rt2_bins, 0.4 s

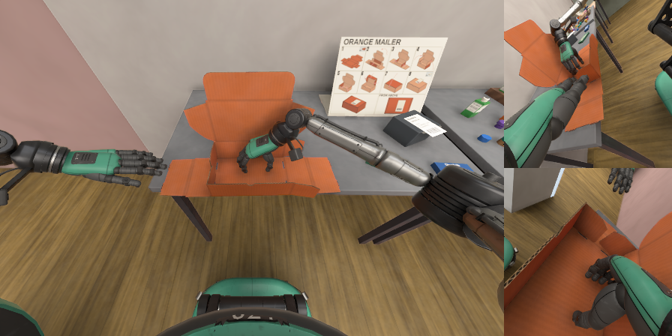R 500 -16 797, 1 0 -100, 0 100 0, 62, tips 15 9 124, 21 85 125, 4 88 125, -12 89 121, -27 89 109. L 393 335 859, 7 -16 -99, -28 95 -17, 29, tips 56 -104 74, 27 -143 96, 4 -153 102, -18 -145 97, -40 -123 85. Base. Head 0 43. Camera 149 1 1254, 61 0 -79, 0 -100 0

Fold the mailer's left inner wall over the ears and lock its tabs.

0 128 128 128 128 128 128 80 128 128 128 128 128 128 128 128 128 128 128 128 128 128 128 78 130 113 117 126 160 178 128 128 128 128 128 128 128 128 128 128 128 128 128 128 128 128 128 128 128 128
